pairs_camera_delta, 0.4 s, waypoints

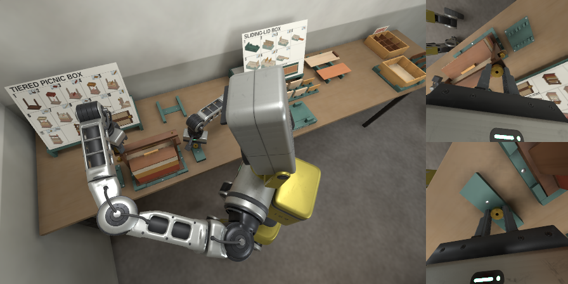R -88 20 1042, -6 48 87, -99 -12 0, 26. L -350 23 747, -6 49 87, -94 -33 12, 25. Base. Camera 958, 6 -49 -87

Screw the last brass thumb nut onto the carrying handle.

R: position x=+1 y=-4 z=-8 rotation rx=+0.0 ry=-0.1 rz=-0.2 grip=-26 | L: position x=+0 y=+0 z=+0 grip=-9 | base forward=+0 left=+0 turn_left=+0.0
